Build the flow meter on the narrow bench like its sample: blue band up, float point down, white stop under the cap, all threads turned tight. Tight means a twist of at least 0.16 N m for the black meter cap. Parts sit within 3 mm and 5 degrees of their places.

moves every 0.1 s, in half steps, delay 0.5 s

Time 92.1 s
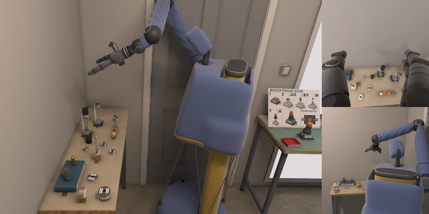C525 R416603578413550502503503600152t500408677i515590678m485590678e506519673

R502498497
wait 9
R501496498
R501490498e498494503
R501480498e496482502
R502470497e496472502
R502462497e496466502
R502456497e498462503
R503448500e499460504
R503446500e501458506
R501452498e498460503
R502458497e496462502
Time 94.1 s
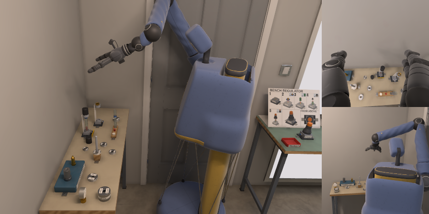C525 R416599578413550501503503600152t500408677i515590678m485590678e506515673

R502458497e496462502
R502456497e496462502
R502458497e496460502
R502458497e497460500
R501454498e499460502
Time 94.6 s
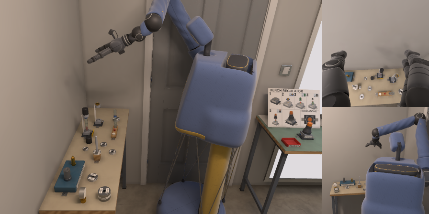C525 R416585578413550502503503600152t500408677i515590678m485590678e507501674

R501456498e496462502
R502456497e496462502
R502458497e496462502
R502460497e496462502
R501458498e496462502
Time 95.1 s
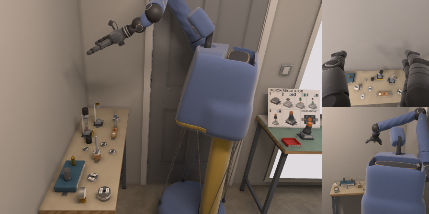C525 R416575578413550502503503600152t500408677i515590678m485590678e507492674

R502460497e496462502
R502460497e496462502
R502458497e496462502
R501454498e498462503
R501456498e498462503
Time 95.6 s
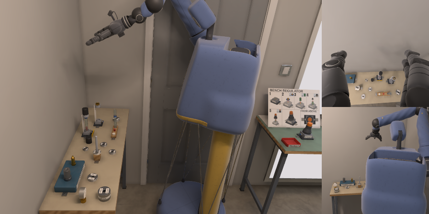C525 R416563578413550502503503600152t500408677i515590678m485590678e507478674

R502460497e496462502
R502458497e496462502
R502458497e496462502
R502458497e496462502
R504462498e494462501
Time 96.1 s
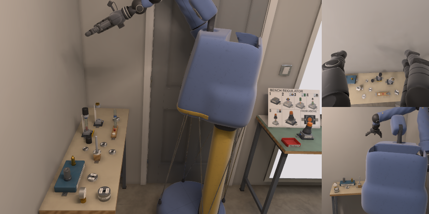C525 R416551578413550502503503600152t500408677i515590678m485590678e507467674

R504472498e491466498
R502482497e493478500
hold
hold
R501496498
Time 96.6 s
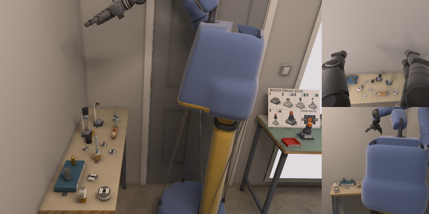C525 R416542578413550502503503600152t500408677i515590678m485590678e507458674

hold
hold
hold
B499503499
B496509498
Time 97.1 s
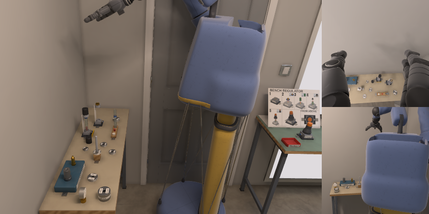C525 R416538578413550502503503600152t500408677i515590678m485590678e506453673

B492516496
R504498488 B489523495
B486530493
B483536492
B480542490
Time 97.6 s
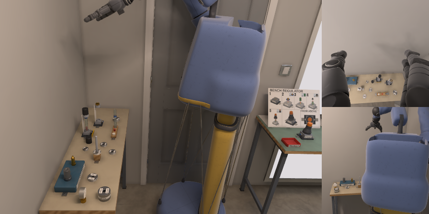C525 R416538577413550502504503600152t500408677i515590678m485590678e507453672

B478548489
B476553488
B474557487
B472560486
B471563486
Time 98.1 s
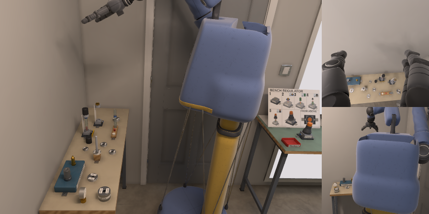C525 R417538562413550504506503600152t500408677i515590678m485590678e510453654

B470564486
B470565485
B471565485
B471564485
B471561486
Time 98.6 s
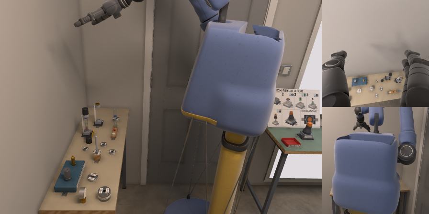C525 R417538536414550508511503599152t500408677i515590678m485590678e515453624

B473559487
B475555487
B476551488
B478546490
B482540491
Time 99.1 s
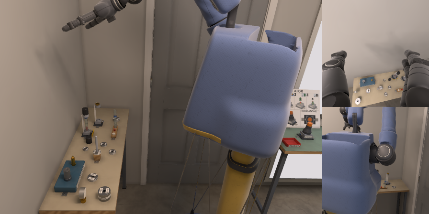C525 R416538510414550513516503599152t500408677i515590678m485590678e518453597

B485534492
B487527494
B490520495
B494513497
B497506499
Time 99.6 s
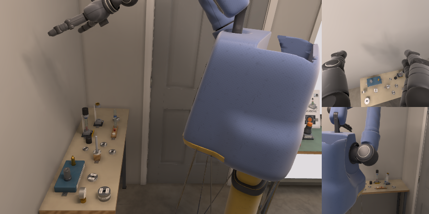C525 R414538485415550517521502598152t500408677i515590678m485590678e520453564

hold
hold
hold
hold
hold
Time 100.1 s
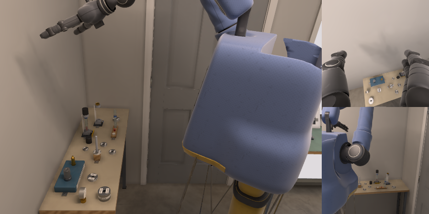C525 R413538477415550518522502597152t500408677i515590678m485590678e520453554

hold
hold
hold
R506512512497504500500t500503500i500497500m500497500e514490498
R511528529496506499500t500512500i500489500m500489500e525482497
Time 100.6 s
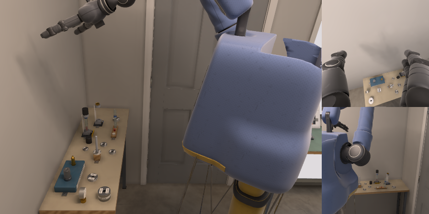C525 R413537477415550518522503597152t500408677i515590678m485590678e520453554

R519542545491510498500i500489500m500489500e515494514
R524556561488514496500t500510499i500490499m500490499e501504528
R522566570488516496500t500508499i500490499m500490499e514494518
R522568573488516496500t500507500i500489500m500489500e512496517
R525568569488516496500t500506500i500488500m500488500e496510532
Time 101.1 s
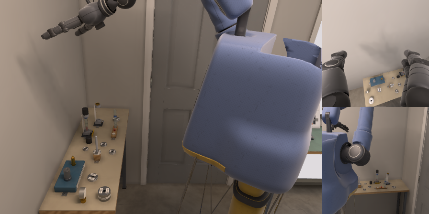C525 R414541481416550519525504597150t500413677i515585679m485585679e523451553

R527568571486518495500t500506500i500488500m500488500e484520543
R524568571486518495500t500507500i500488500m500488500e480524545
R524568571488518496500t500508500i500488500m500488500
R525568569488518496500t500508500i500488500m500488500
R525568569488518496500t500509500i500488496m500488496
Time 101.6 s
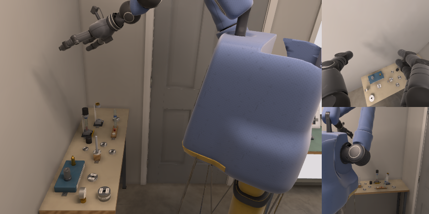C525 R420559500420555525538515591117t500427677i515567678m485567678e525451559

R523568568488516496500t500509500i500488491m500488491e481532554
R524568571488516496500t500510500i500487484m500487484e485534556
R525568569487518497500t500509500i500488486m500488486e482538559
R525566569487518497500t500511493i500489491m500489491e485540562
R522566570488516496500t500512488i500492497m500492497e489542564
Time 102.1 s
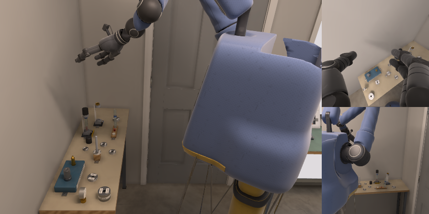C525 R426576518426560529551524582090t500438677i515550678m485550678e521456569

R524568571488516496500t500512485e491546568
R524568571488518496500t500512488e492550572
R524568571486518495500t500509493e497552576
R524568571486518495500t500507497e500554578
R525566569488516496500t500495505i500498500m500498500e505556579
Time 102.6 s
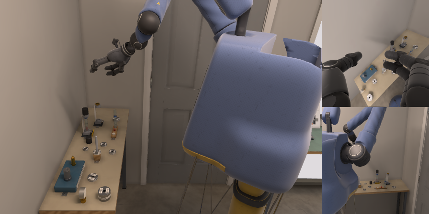C525 R433597541433566532565533569050t500457670i515529660m485529660e517467587

R523564568488516499500t500500502i500494498m500494498e509574593
R523562565488516499500t500503499i500500501m500500501e516580598
R522564567488516496500i500502501m500502501e524574591
R522566570488516496500i500503501m500503501e531568584
R524568571488516496500e538570585
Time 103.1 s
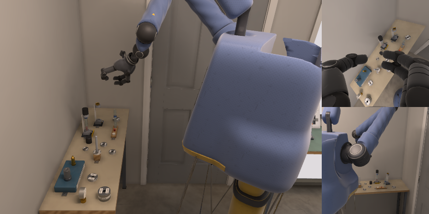C525 R440616561440573533576538553035t500469660i515526660m485526660e517481606

R525566569487516497500e547570584
R524566571487516497500
R524566571487516497500
R523564568487516497500
R522562567488516496500
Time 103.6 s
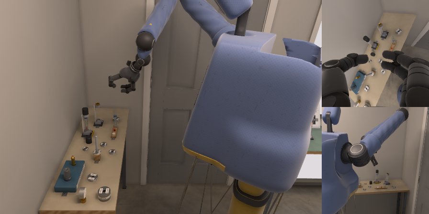C525 R446635580447578533584541536032t500472659i515526660m485526660e523500629

R519552555490514497500e558570559
R516540542493510500500e557576557
R511528529496508499500e553578553
R509520522496506499500e542560537
R506510512
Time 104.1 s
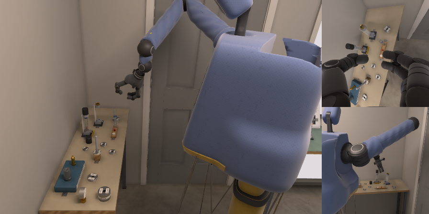C525 R452654600454584530589542517032t500472659i515526660m485526660e538518648

R502502501
hold
hold
hold
hold
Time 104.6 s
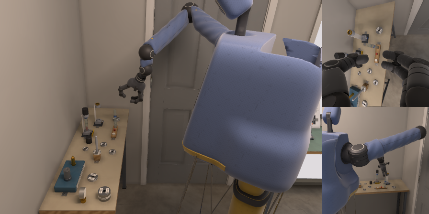C525 R455662609457586529590542509032t500472659i515526660m485526660e548532658

R502496497
R502494494
hold
hold
hold
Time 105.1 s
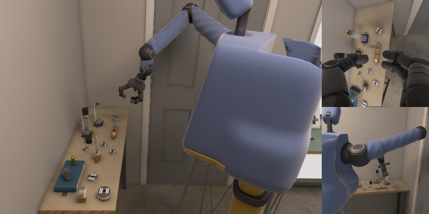C525 R455662609457586529590542509032t500472659i515526660m485526660e548532658

R493504500496500495500t500501500i500499500m500499500
R483510502494500488500
R472518507492500481500
R461526511488500476500
R456530512483500472500
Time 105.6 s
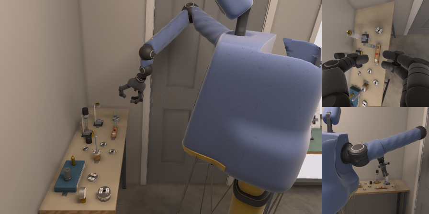C525 R455662609457586529590542509032t500472659i515526660m485526660e548532658

R456530512485500471500
R455530513485500471500e443520476
R456532512485500471500e438522473
R457530513485500473500e436526469
R461528511488500476500
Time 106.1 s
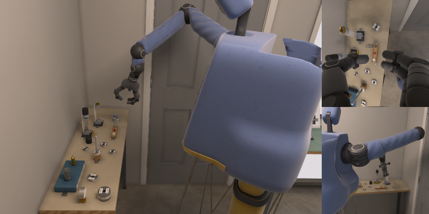C525 R447668611474595520597525506030t500473659i515526660m485526660e541535656

R470522507490500480500
R476516505492500484500
R485510503494500491500
R489506501496500495500
hold
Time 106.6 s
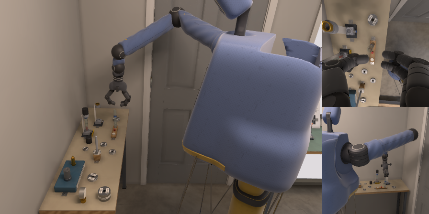C525 R436678615500600506600500504030t500473659i515526660m485525660e524540648

R500498497501500498500
hold
hold
R501510498t500503500i500497500m500497500
R502522501t500502499i500498499m500498499
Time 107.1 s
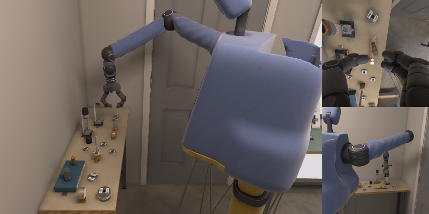C525 R432681617509600500600491504030t500473659i515526660m485525660e517543644

R502530501t500502500i500498500m500498500
R501530498t500502499i500498499m500498499
R501524498t500506498i500495498m500495498
R500514497t500501500i500499500m500499500
R501506496t500502499i500497499m500497499
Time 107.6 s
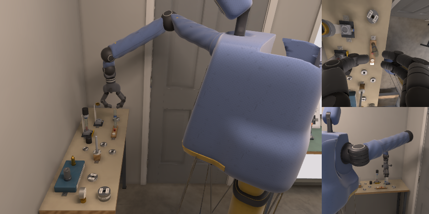C525 R432684617510600500599490504027t500474658i515524660m485524660e516545643

Rt500498501i500502501m500502501
Rt500498501i500502501m500502501
Rt500502501i500497501m500497501
Rt500505501
hold
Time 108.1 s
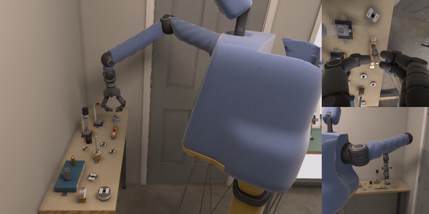C525 R432690617510600500599490504020t500478657i515521659m485521659e515549643

Rt500504500i500495500m500495500
Rt500503500i500495500m500495500
Rt500503500i500495500m500495500
Rt500499500i500500501m500499500
Rt500505497i500496498m500496498
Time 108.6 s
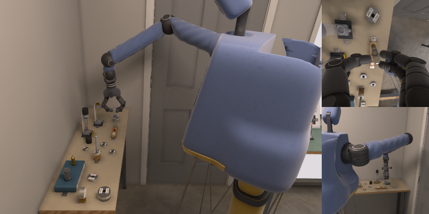C525 R432690617509600500599491504015t500481659i515518660m485518660e515549643

Rt500511493i500491495m500491495
Rt500516490i500488493m500488493
Rt500514491
Rt500515491i500487493m500487493
hold
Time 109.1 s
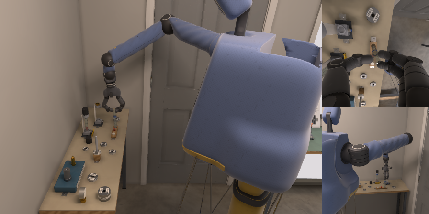C525 R432690617509600500599491504010t500482659i515514660m485515660e515549643

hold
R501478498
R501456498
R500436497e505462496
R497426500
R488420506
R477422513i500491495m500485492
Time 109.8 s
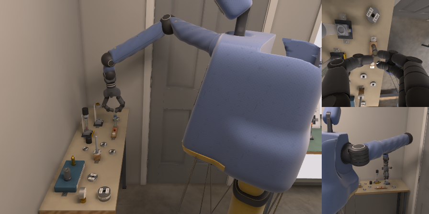C525 R432688617509600500599491504006t500484658i515513659m485514660e515548644

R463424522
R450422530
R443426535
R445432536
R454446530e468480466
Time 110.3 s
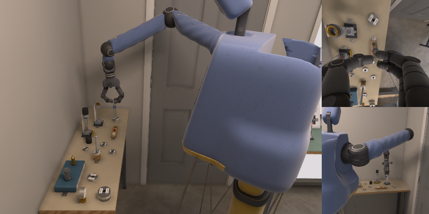C525 R430670619509600500599491505003t500485657i515507656m485515661e518537643

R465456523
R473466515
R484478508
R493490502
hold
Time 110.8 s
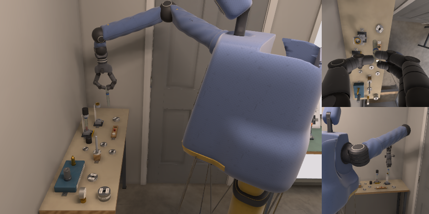C525 R416652629510600500599490504003t500486657i515507656m485515661e511529635

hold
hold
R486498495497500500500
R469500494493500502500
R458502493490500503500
